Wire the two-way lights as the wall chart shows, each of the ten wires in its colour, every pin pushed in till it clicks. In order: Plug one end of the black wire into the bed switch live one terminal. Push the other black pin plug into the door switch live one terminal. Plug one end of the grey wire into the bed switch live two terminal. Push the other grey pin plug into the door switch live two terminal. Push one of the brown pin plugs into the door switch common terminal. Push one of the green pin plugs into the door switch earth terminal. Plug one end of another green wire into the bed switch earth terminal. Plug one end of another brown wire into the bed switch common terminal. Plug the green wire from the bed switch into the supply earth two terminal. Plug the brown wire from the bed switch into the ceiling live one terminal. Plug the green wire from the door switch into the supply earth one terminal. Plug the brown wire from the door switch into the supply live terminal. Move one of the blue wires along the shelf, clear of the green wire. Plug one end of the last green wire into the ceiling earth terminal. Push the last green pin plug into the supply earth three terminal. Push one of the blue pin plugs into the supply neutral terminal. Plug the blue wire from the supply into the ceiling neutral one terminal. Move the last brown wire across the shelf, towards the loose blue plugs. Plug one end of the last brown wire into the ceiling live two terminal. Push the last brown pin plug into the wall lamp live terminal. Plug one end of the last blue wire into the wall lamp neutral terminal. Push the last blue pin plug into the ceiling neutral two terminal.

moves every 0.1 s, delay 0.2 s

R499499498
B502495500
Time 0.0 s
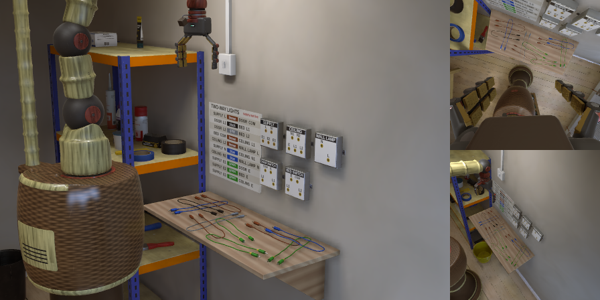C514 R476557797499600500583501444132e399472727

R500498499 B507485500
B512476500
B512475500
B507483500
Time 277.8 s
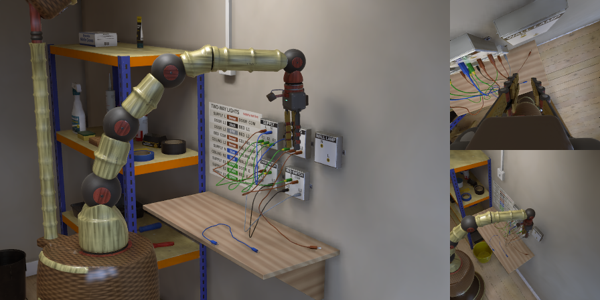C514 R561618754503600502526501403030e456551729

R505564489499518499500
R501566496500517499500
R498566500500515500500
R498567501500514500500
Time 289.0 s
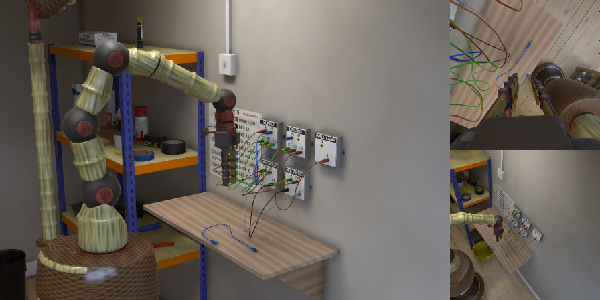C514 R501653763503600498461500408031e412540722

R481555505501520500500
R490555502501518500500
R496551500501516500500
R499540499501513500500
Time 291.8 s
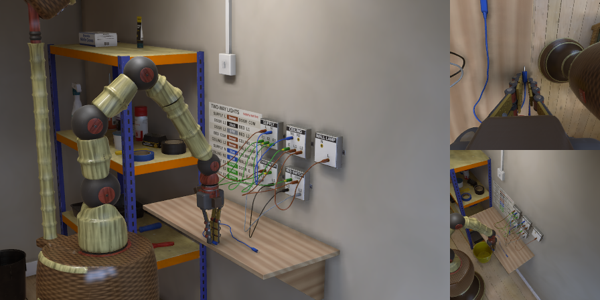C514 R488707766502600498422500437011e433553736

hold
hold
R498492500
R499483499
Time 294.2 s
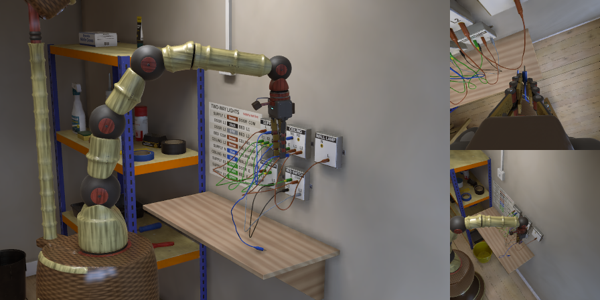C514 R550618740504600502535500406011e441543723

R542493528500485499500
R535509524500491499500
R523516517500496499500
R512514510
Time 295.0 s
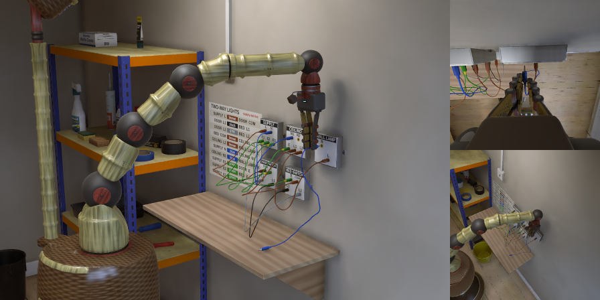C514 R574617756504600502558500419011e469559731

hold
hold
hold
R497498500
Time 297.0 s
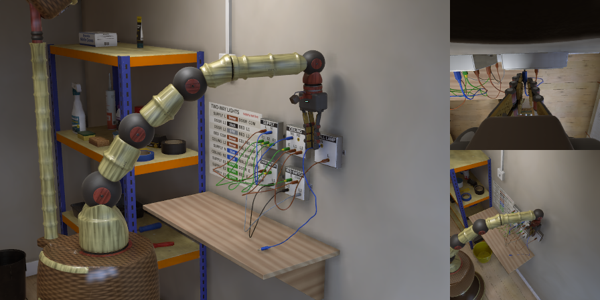C514 R576617758503600502559500419011e471561733

R502497502
R503497503
R504497504
R503497503
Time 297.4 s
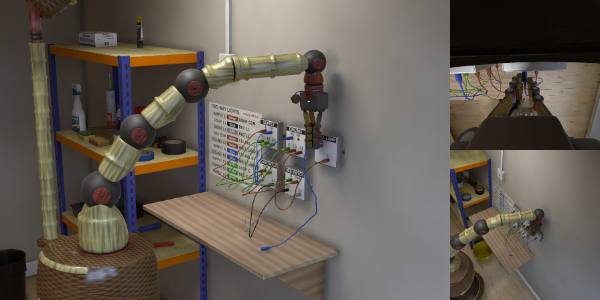C514 R577617758503600502559500419011e473563733

R504497504
R505497504
R506497505
R506497505
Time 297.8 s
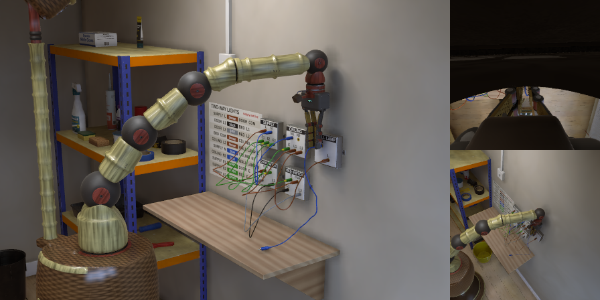C514 R578617759502600501559500419011e476565734

R506497505
hold
R505498504
R502498502
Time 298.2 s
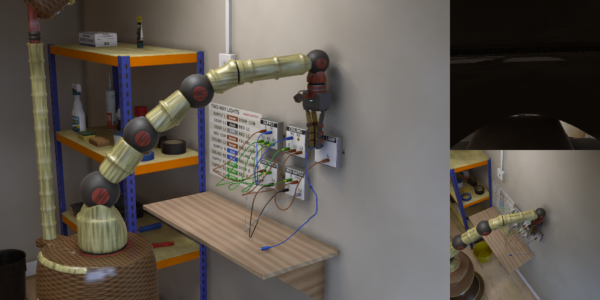C514 R579617759501600501559500419011e478567735

R498498500
R497498499
hold
hold
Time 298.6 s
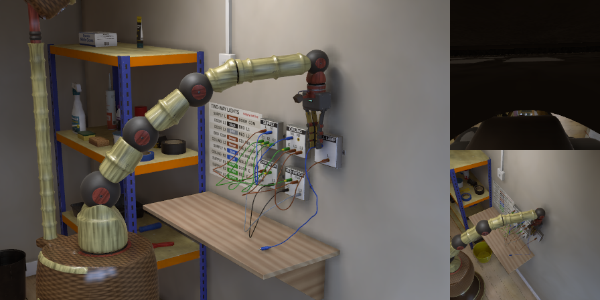C514 R579617759503600501559500419011e477566735

R498498500501500499511
hold
hold
hold
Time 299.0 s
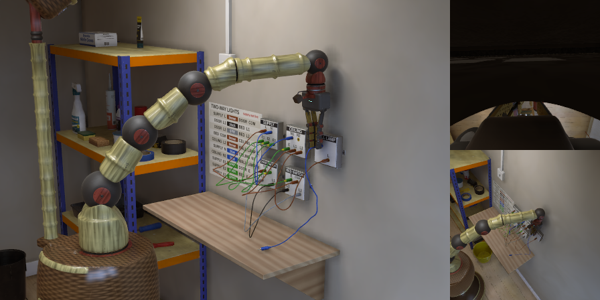C514 R579617759503600502559500419011e475564734

hold
hold
R496497498
R493493496500499500500
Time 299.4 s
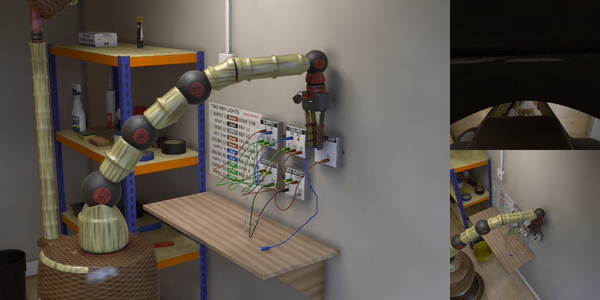C514 R579617759504600502559500419022e475564734

R487487492500497500500
R477480485500491500500
R468479480500483500517
R461490478500476500500
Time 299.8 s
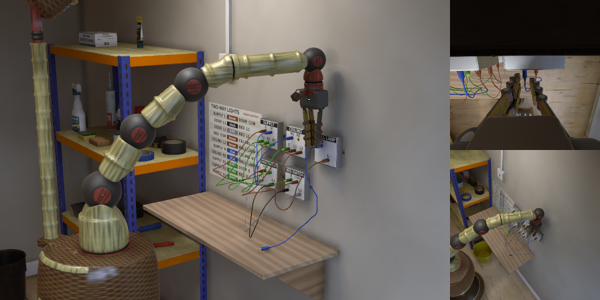C514 R576614757503600503562500421022e472562733

R458507480499471500500
R457523484499469501500
R458533487499469501500
R458537487499469501500
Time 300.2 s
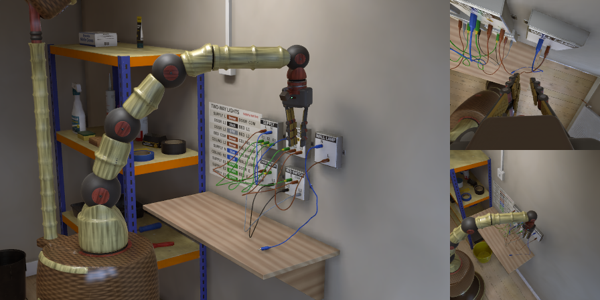C514 R560613748503600504586499449027e456550727

R457537487499469501500
R456536487499469500500
R456537487499469500500
R459538487499468501500
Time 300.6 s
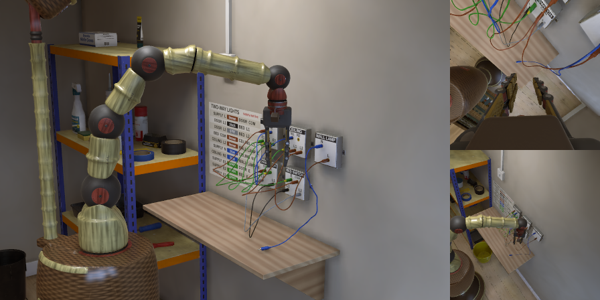C514 R542630743501600504600500493039e441544723

R463542489499468501500
R471546491500468501500
R478550494500467500500
R487553496499467500500
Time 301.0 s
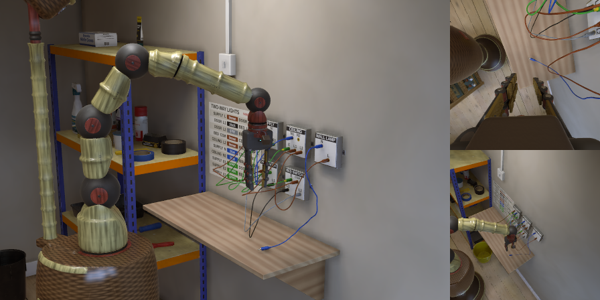C514 R526648738499600503592500539039e429542721

R493555498499468500500
R497556499499469500500
R500555501500470500500
R508547506500475499500
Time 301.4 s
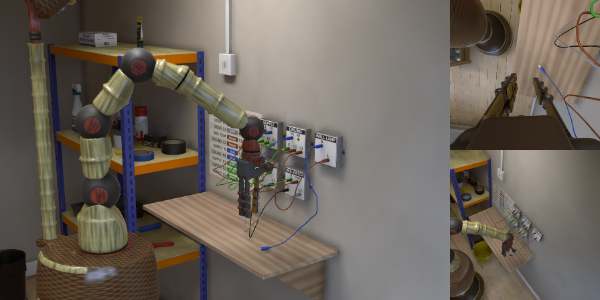C514 R521672736497600502564500577039e434545721

R517538513500481499500
R528526520500490499500
R534515524
R529507521500500499500
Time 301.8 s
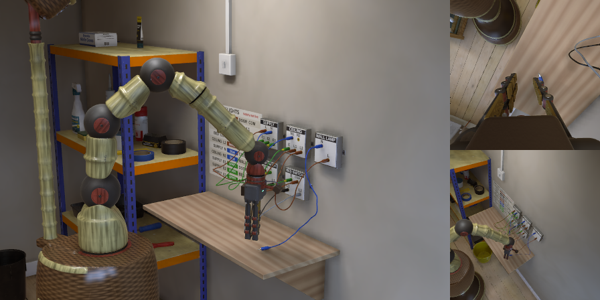C514 R526692740497600501535500594039e447553724

R518503514
R507499506
hold
hold
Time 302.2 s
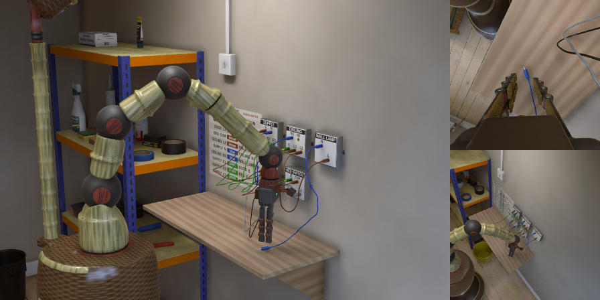C514 R537696748497600500534501594039e459560729

hold
R500499500
R499500500500500500491
R499506500
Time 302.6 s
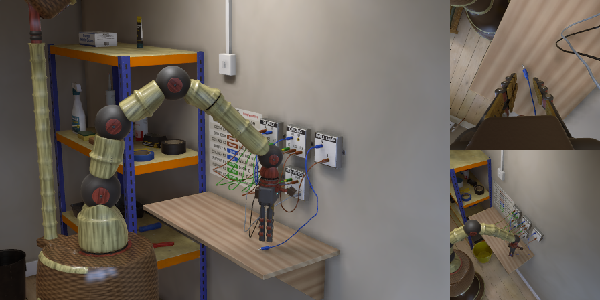C514 R537695748497600501534500594039e459560729

R498513500
R499521500500501499500
R499525501
R498520501500501500500
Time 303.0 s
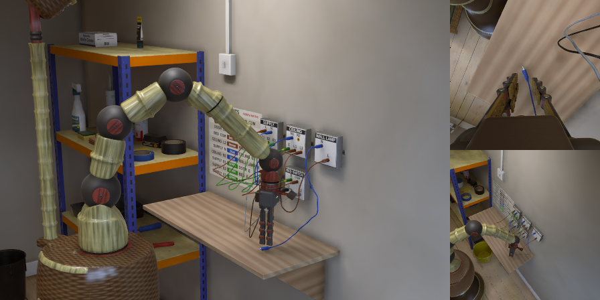C514 R537700748497600501535500594030e460562730

R499511500
R499504499
R499503499501500499490
R499503499501500500490
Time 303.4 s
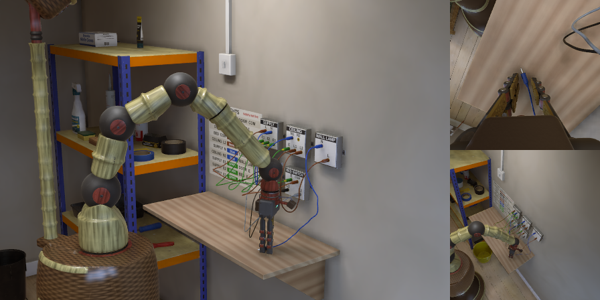C514 R537707748497600501536500593030e464565731

R499502500500500500490
R499502500
hold
R498502499501500501490
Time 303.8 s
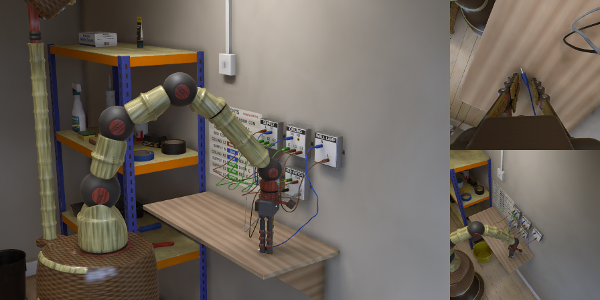C514 R538707748498600500536500593027e464565731

R498502500501500501490
R498502501501499500482
hold
hold
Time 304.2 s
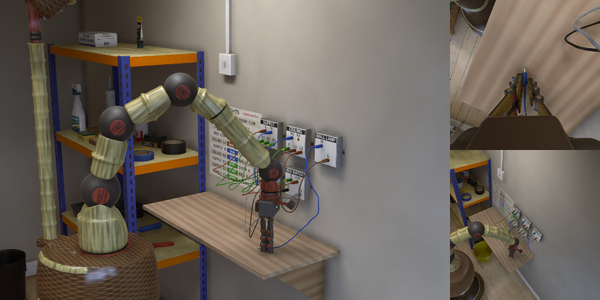C514 R538707748498600501536500593011e465566731

hold
hold
hold
hold
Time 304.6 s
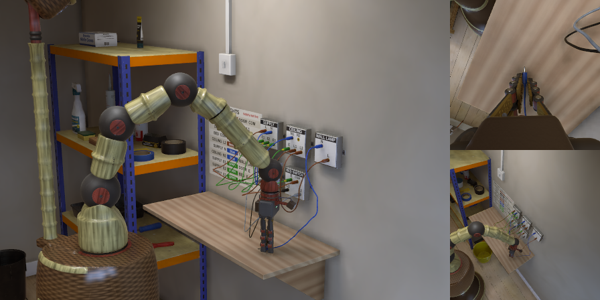C514 R538707748498600501536500593010e464566731

R499494500
R498486499
R490478491
R479475483500501500500
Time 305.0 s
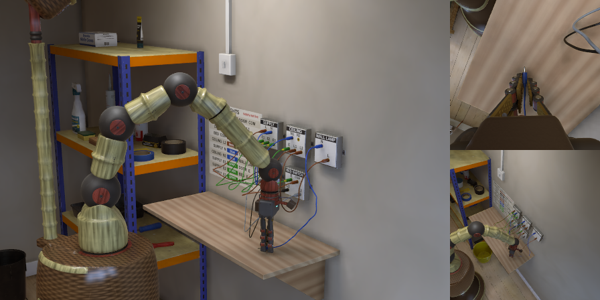C514 R538706748498600501535500594010e464565731

R468474476500503500500
R465474475500507501500
R479467485500515502500
R497457497501522503500
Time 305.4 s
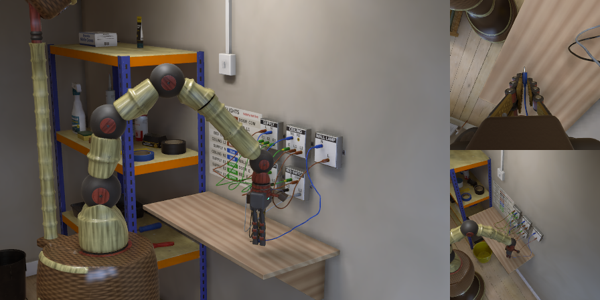C514 R528697740498600502538499592010e454558726

R508449506501527503500
R510446509501530503500
R506443509502531502500
R502443508503531502500
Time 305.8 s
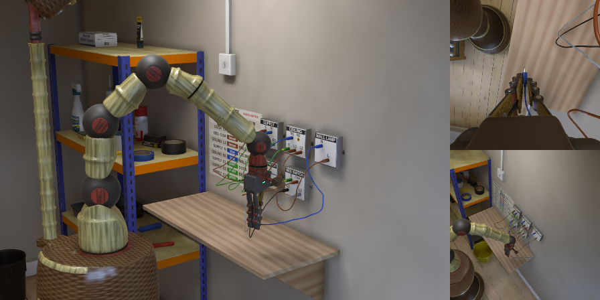C514 R527679739497600504567499575010e444551723

R501442507503531501500
R501443508502530501500
R502444509502530501500
R503444510503530501500
